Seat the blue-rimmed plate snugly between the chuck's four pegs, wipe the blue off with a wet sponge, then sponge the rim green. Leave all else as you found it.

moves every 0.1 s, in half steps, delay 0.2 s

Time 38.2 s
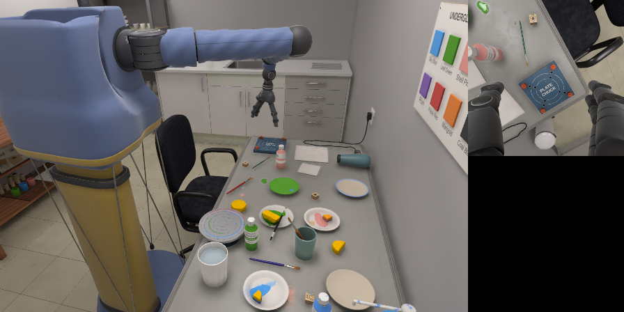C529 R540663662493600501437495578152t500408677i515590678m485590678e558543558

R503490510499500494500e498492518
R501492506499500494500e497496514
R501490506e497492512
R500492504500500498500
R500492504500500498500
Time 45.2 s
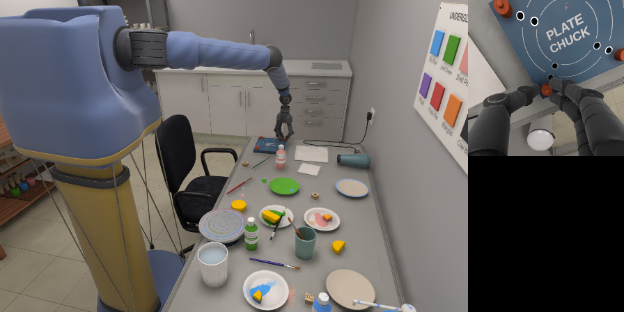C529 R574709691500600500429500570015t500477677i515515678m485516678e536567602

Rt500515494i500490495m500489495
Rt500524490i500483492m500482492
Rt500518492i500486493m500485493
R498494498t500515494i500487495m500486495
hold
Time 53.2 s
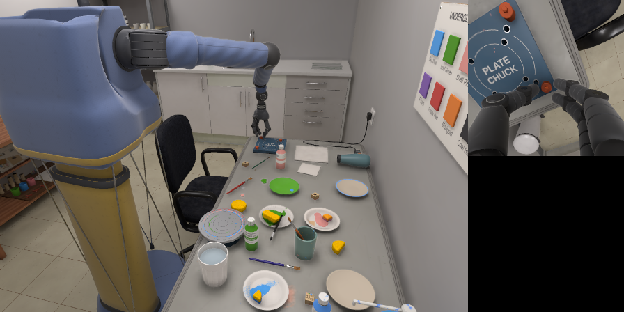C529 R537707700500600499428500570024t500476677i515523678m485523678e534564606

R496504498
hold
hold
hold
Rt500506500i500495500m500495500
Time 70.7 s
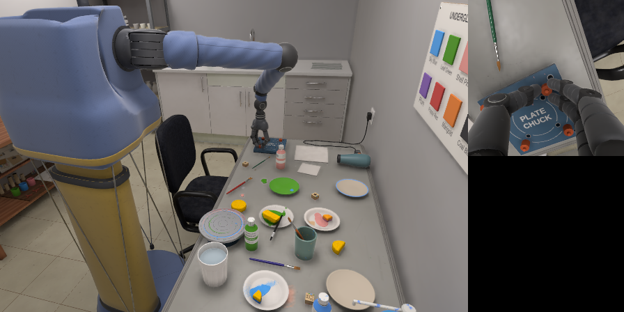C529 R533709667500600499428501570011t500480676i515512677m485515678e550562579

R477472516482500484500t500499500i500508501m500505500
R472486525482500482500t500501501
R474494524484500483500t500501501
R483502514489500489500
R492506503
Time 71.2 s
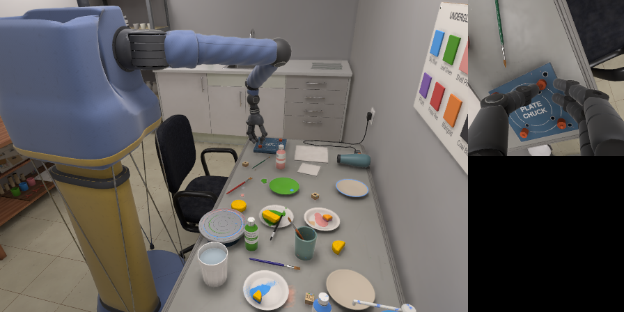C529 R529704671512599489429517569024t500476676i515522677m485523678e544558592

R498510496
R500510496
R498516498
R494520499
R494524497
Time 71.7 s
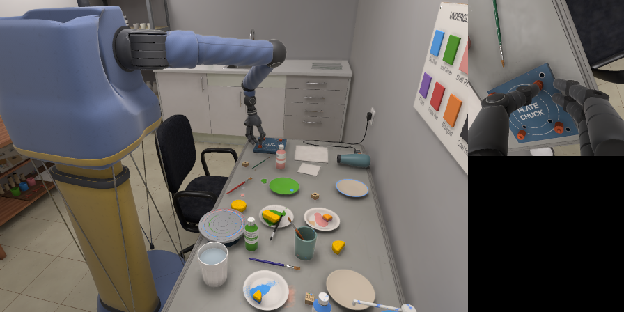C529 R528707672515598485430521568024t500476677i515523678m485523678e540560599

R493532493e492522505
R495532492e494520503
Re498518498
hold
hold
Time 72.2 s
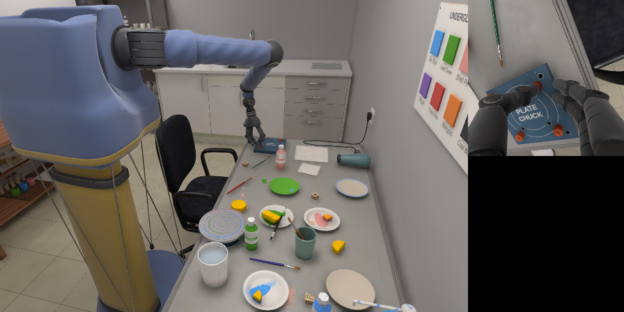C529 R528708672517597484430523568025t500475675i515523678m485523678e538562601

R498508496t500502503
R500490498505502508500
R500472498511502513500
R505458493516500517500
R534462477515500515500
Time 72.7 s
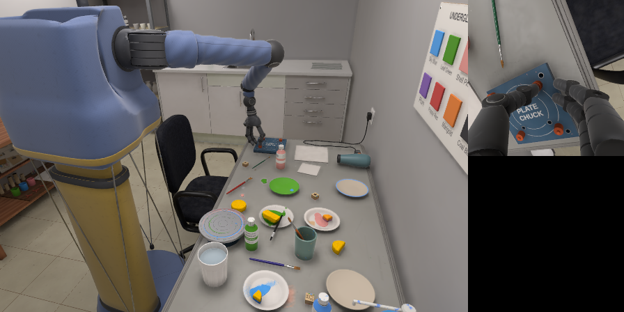C529 R528707672515598485430522568025t500476678i515523678m485523678e539561601

R563478462513500511500t500499499e541484420
R582494452509500509500e535490423
R586498456507500507500t500499499e528498431
R590502456507500505500e524504434
R588502454507500505500e521502440
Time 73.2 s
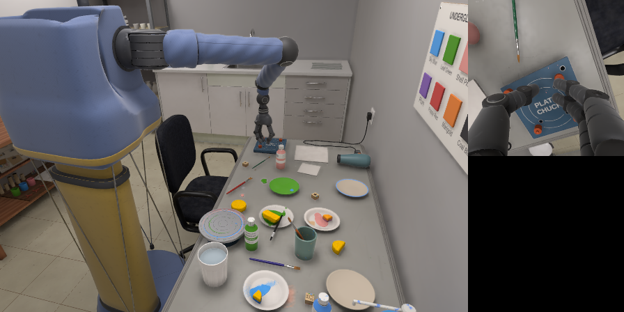C529 R543702665504600495428507570024t500476677i515523678m485523678e550556580

R576504457504500504500e514504453
R563504466504500504500e509508465
R536502479e503504488
Re500506498
hold
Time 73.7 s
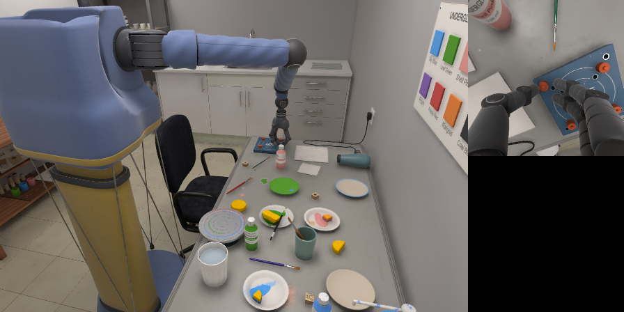C529 R564703655500600499428500570025t500475677i515523678m485523678e555556565

hold
R498496500
hold
hold
hold
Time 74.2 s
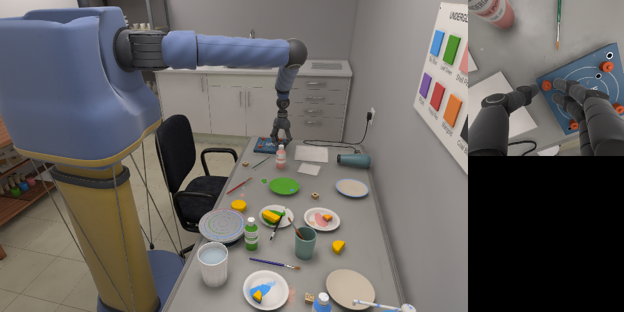C529 R564704655500600500428500570025t500475677i515523678m485523678e556556564

hold
hold
hold
hold
R498508500
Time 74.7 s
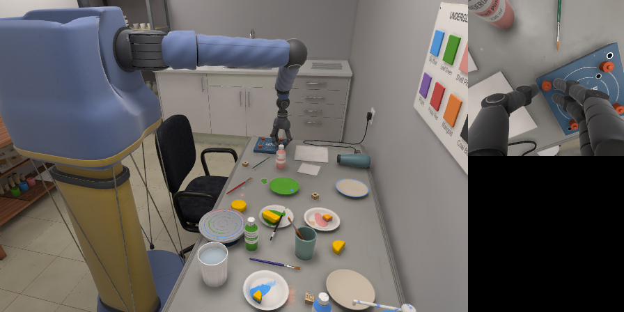C529 R564704655500600500428500570025t500475677i515523678m485523678e556556564

R498518500
R498522500
R500516500
R498510500
hold
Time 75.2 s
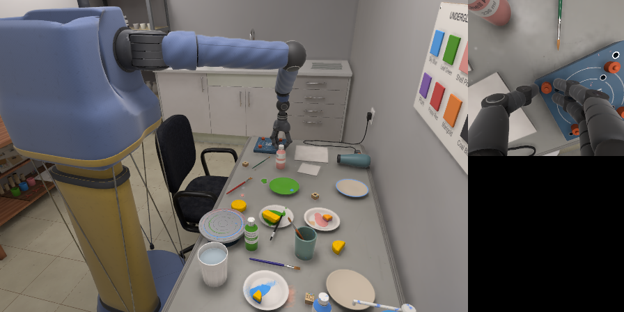C529 R564708655500600499428500570025t500475677i515523678m485523678e555558566

R498498498
hold
hold
hold
Rt500506500i500496501m500496501
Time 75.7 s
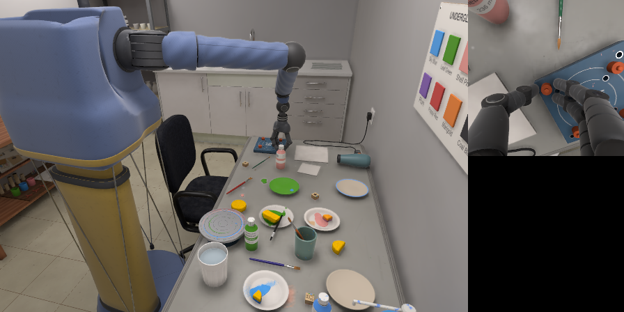C529 R564709655500600500428500570025t500475677i515523678m485523678e555559566

R498498498
Rt500506500i500495500m500496500
R498496498t500501500i500494500m500494500
Ri500494500m500494500
Ri500495500m500495500
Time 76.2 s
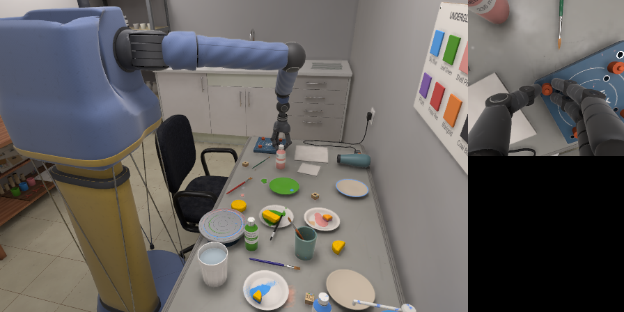C529 R565709655500600500428500570015t500481677i515518678m485519678e555559566

Rt500502499i500499499m500499499
Rt500512496i500493497m500493497
Rt500522491i500486494m500486494
Rt500528486i500480491m500480491
Rt500526487i500480491m500480491
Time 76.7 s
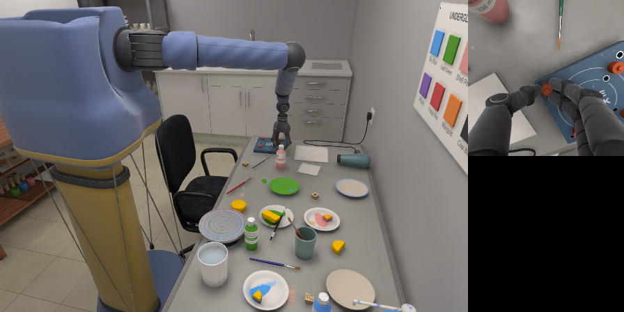C529 R565709655500600499428500570010t500482677i515514678m485515678e555559566

Ri500480491m500479491
hold
Rm500480491
hold
hold
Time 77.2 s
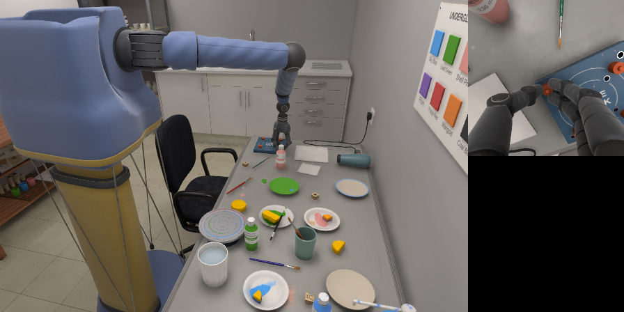C529 R565709655500600499428500570007t500483676i515513678m485514678e555559566

R498488500
R498482500
R498476500
R498472498e500490502
R496472500e498486504
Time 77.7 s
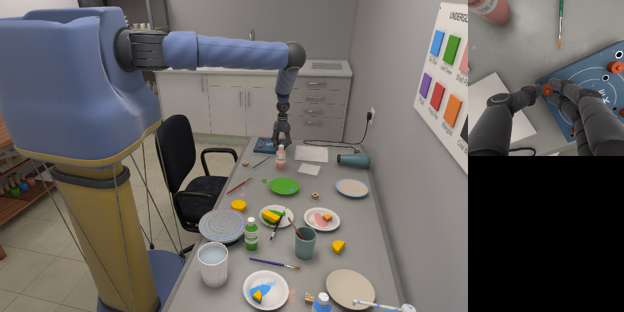C529 R565708655500600499428500570007t500484676i515513678m485514678e555559566

R494474503e499494506
R491486511e495506514
R486496521e491510529
R486502523
R487506517
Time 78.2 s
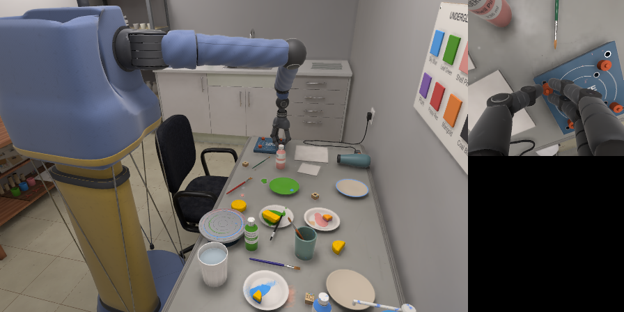C529 R563704657500600500428500570007t500484676i515513678m485514678e555556566

R491504507
hold
R498494498
hold
hold
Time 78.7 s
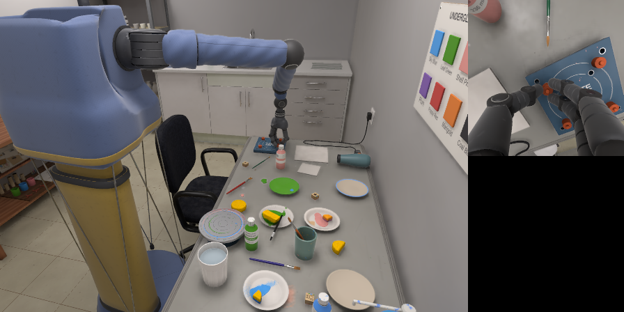C529 R562705660500600499428500570007t500484676i515513678m485514678e554557570

hold
R498502500
R498508498
R498512498
R500512498
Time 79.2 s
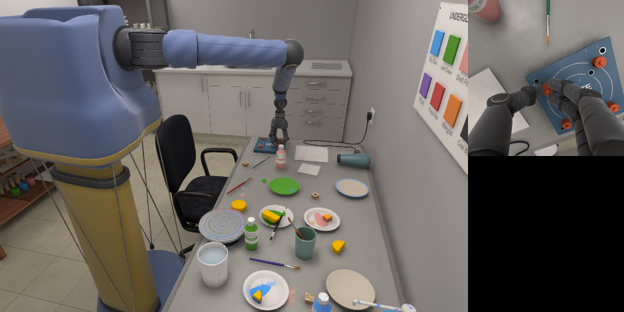C529 R562706660500600500428500570007t500484676i515513678m485514678e554557570

R498514498
R498520498
hold
hold
hold
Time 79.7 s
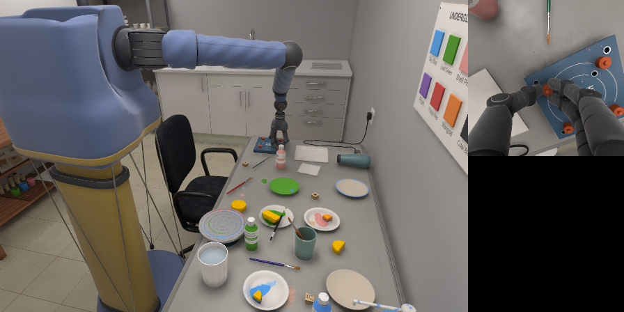C529 R562708660500600500428500570007t500484676i515513677m485514677e553559571

R496514496
R496522496
R495526494
R493526495
hold
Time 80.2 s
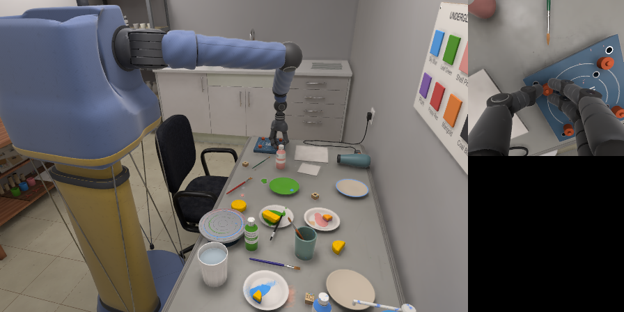C529 R562710660500600500428500570007t500484676i515513677m485514677e553560571

hold
R495518494t500520491i500486494m500485494
R498510496t500507497i500495498m500495498
R498504498t500499500i500501500m500501500
R500496498t500498500i500502500m500502500
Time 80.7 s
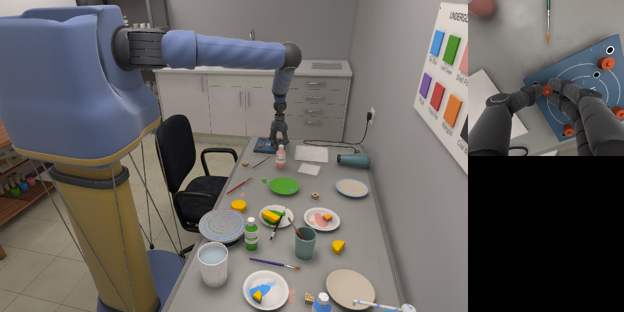C529 R561710660501600500428501570007t500483676i515513677m485513677e553560572

R500482498500500498500t500497500i500503500m500503500
R496470500496500496500t500496500i500504500m500504500e497484512
R487466509489500489500t500495500i500507500m500507500e486484547
R478472518482500482500t500497501m500506501
R472482523480500482500i500504501
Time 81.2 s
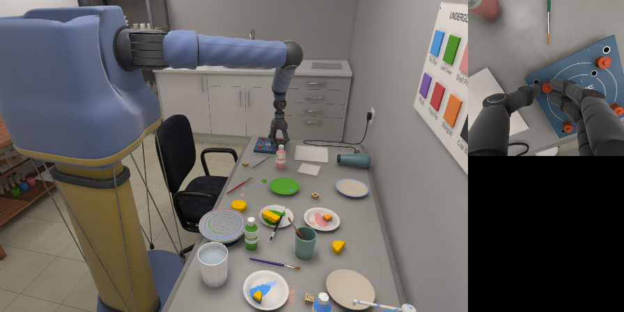C529 R562706661502600497428503570017t500478676i515517677m485518677e553558572

R474494522485500485500
R483502514491500491500
R492506503
R498508496
R500512496
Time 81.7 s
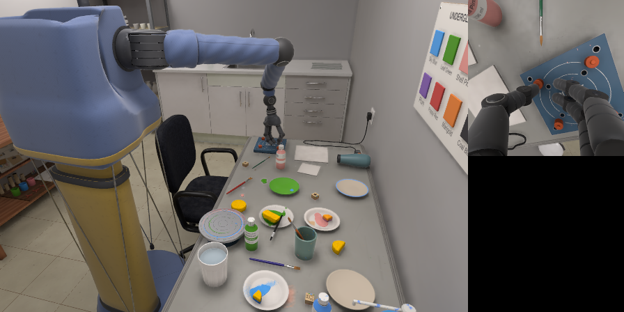C529 R557705665514598486430520568024t500476677i515523678m485523678e547557587

R496516498
R494520499
R494524497t500499500
R493532495500500500500
R493532495
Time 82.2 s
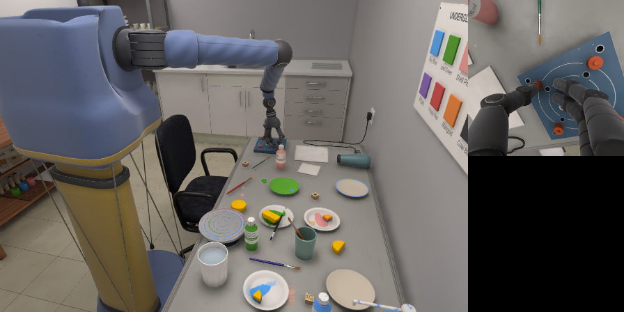C529 R557708665515598485430521568025t500475676i515523678m485523678e545559589

Rt500501502
R495530492
Rt500502503
R495526492t500495503i500507500m500507500
R497510494t500485503i500516500m500516500
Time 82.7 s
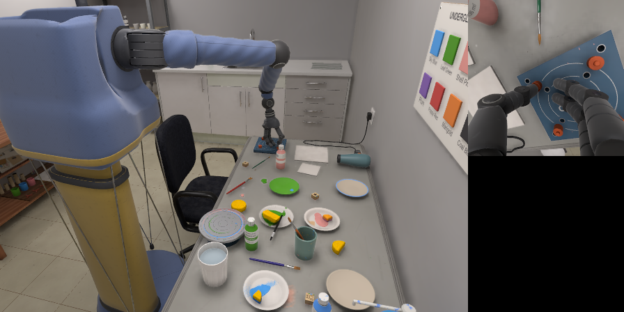C529 R556708665517597484431524568026t500474675i515523678m485523678e544561592

R500490496505500508500t500473502i500523500m500522500e511492483
R503470494511500511500t500461500i500523500m500524500e524476458
R509454487517502514500t500459498i500531499m500533499e538474426
R520456460517510514500t500474498i500529499m500530499e542482408
R540472430511518511500t500483500i500528500m500527500
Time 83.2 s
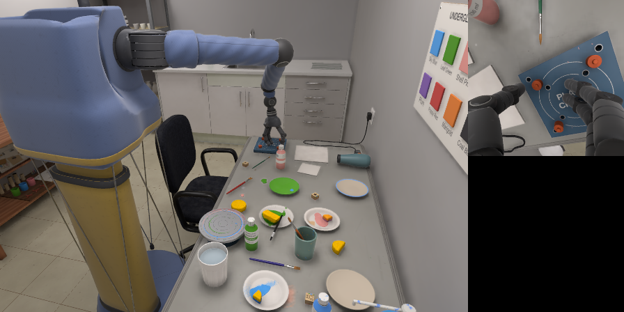C529 R557705665513598488429518569083t500442677i515548678m485548678e546558588

R553484419509522507500t500483500i500523500m500522500
R559490414507522505500t500488502i500518500m500517500
R558494412507522505500t500494502
R558492412506524503500t500497501i500504500m500505500e519498416
R558492412504524504500t500497499i500501500e513494423
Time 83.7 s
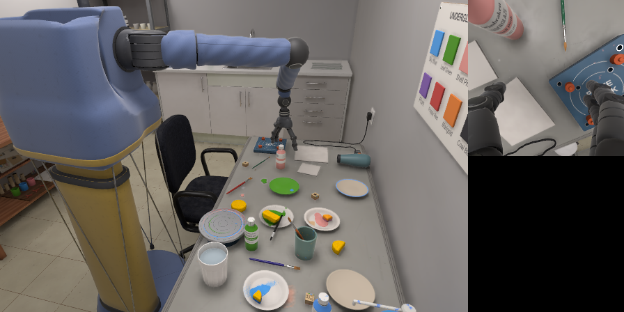C529 R570700646504600496441506581152t500411677i515588678m485588678e557554561

R557492415504522504500e509494427
R558494412502522502500
R556494413502522500500m500499500
R556496413502522500500
R556496413500522500500
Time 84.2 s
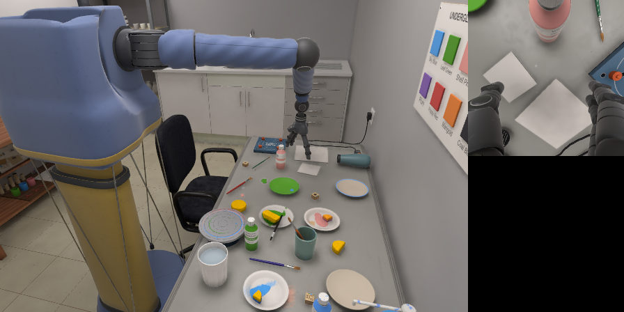C529 R587699623500600499460501592152t500408677i515590678m485591678e561552538

R559496414500522500500
R559498414500524500500
R557498415500524500500
R557498415500522498500e499498468
R555498415500522498500e500496474
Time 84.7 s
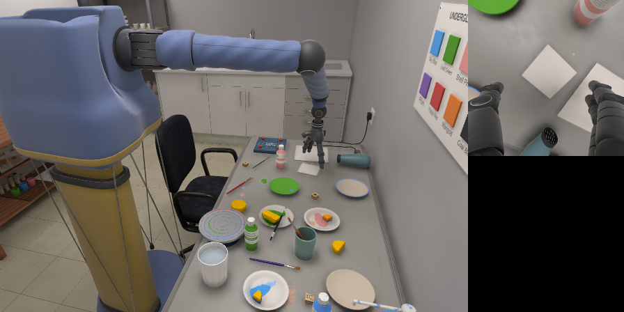C529 R603699600499600500481500598152t500408676i515590678m485590678e561552520

R557498415500522498500
R557502415500522500500
R556502413500522500500
R556502413500522498500
R556502413498522498500
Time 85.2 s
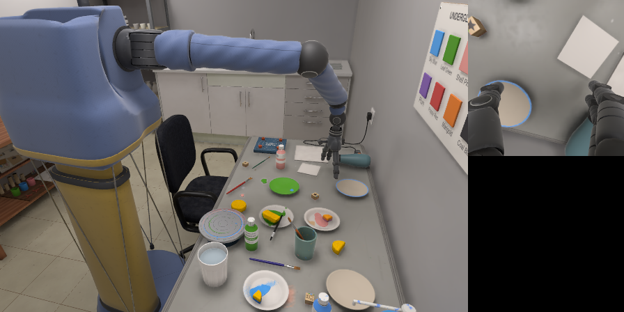C529 R620700577499600500502500600152t500408676i515590678m485590678e561550509

R557502415500522498500
R553506419500522498500
R539518440500516500500
R523528466500510500500
R507520483
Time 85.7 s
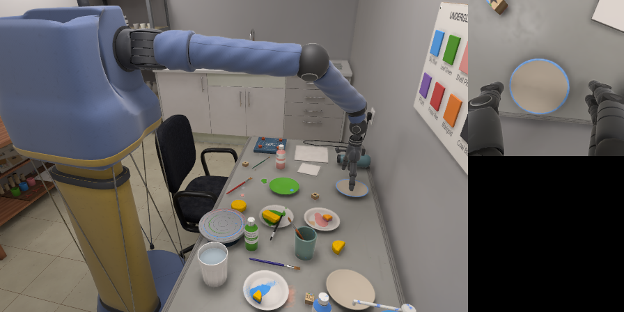C529 R636703555500600500522500598152t500408676i515590678m485590678e560552503

hold
R498494498
hold
hold
hold
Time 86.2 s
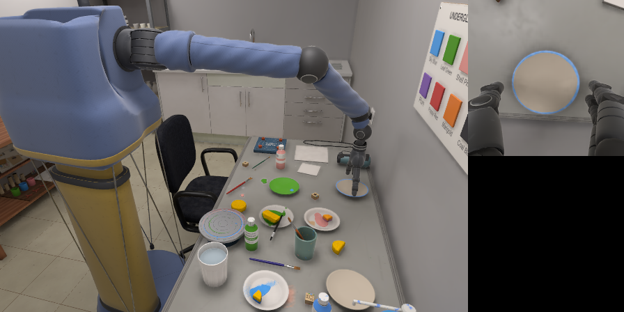C529 R638707552499600500525500597152t500408676i515590678m485590678e560554506

hold
R498510498
R498522496
R498526498
R498524498
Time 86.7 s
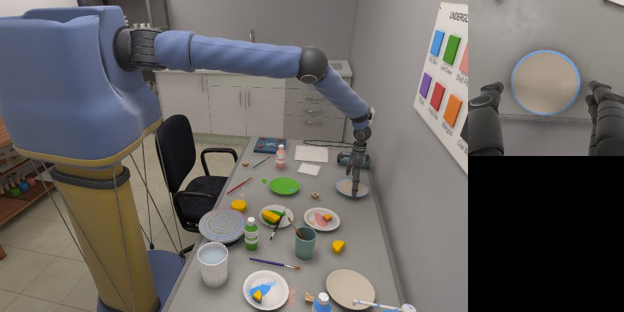C529 R638709552499600500525500597152t500408676i515590678m485590678e560555506

R496524498e501522536
R498522498
R498510502
hold
hold
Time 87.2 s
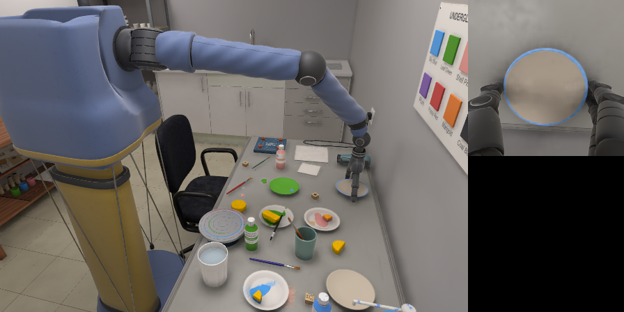C529 R639716552499600500525500597152t500408676i515591678m485590678e560558512

hold
R496502498
R496504498
hold
Rt500501501
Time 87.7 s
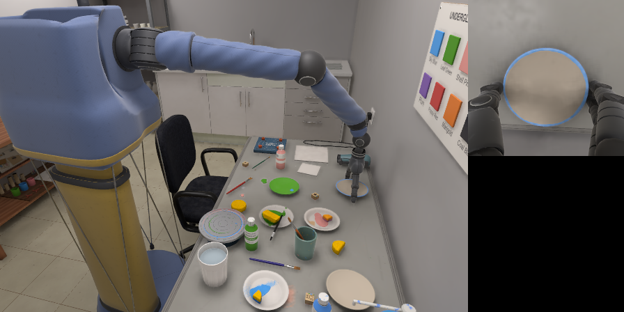C529 R638716552500600501525499597152t500408676i515591678m485591678e560558511

hold
Ri500499501
Rt500502500m500499501
R496496500t500506502i500495502m500495502
R496490500t500511504i500490503m500490503
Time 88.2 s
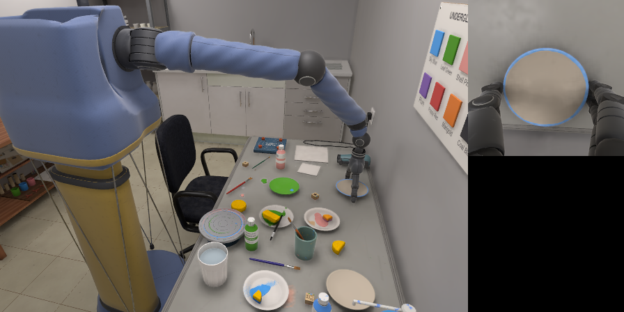C529 R638716552500600500525500597152t500408677i515591678m485591678e560559512

R496490500t500515505i500487504m500487504
hold
Rt500507502i500495502m500494502
Rt500502501i500497501m500497501
Rt500504501i500496501m500496501
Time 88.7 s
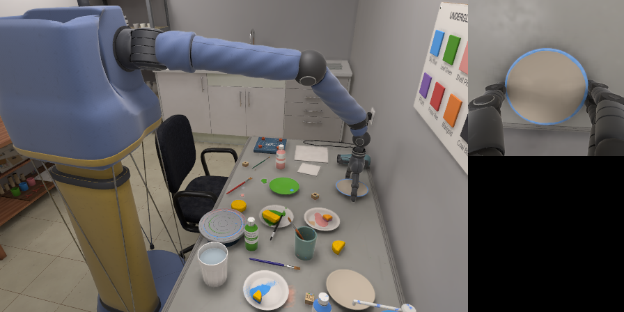C529 R638715552500600500525500597147t500416679i515585680m485585680e560558511

Rt500510502i500492502m500491502
Rt500512503i500491502m500490503
Rt500512503i500491502
Rt500512503i500490502m500489503
hold
